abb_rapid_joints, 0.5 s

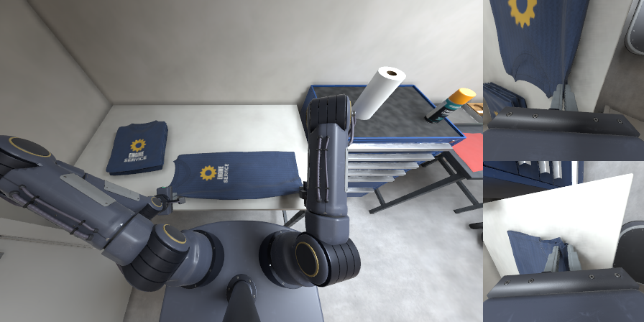R joints -9 61 -51 141 -37 -59 -73, 346 -296 847, 53 2 -85, -85 -4 -53, 16. L joints 50 41 4 143 -13 -41 -129, 319 324 846, 53 2 -85, -85 -4 -53, 4. Torso joints 588. Base. Head 0 57. Camera 42 1 1588, 54 0 -84, 0 -100 0
T_ROB_R: MoveAbsJ [-8.7,60.8,-50.9,140.8,-36.6,-58.7,-72.6], vmax, fine, tool0;
T_ROB_R: g_MoveTo 15.9;
T_ROB_L: MoveAbsJ [49.9,41.2,3.9,142.7,-12.5,-41.1,-129.0], vmax, fine, tool0;
T_ROB_L: g_MoveTo 3.7;
Set_torso [587.9];
Set_base [0.0,0.0,0.0];
Set_head [0.0,57.3];

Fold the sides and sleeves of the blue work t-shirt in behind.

T_ROB_R: MoveAbsJ [-9.0,60.7,-50.9,140.9,-36.6,-58.2,-72.5], vmax, fine, tool0;
T_ROB_R: g_MoveTo 20.2;
T_ROB_L: MoveAbsJ [49.8,40.8,3.8,142.7,-12.3,-40.6,-129.0], vmax, fine, tool0;
T_ROB_L: g_MoveTo 19.7;
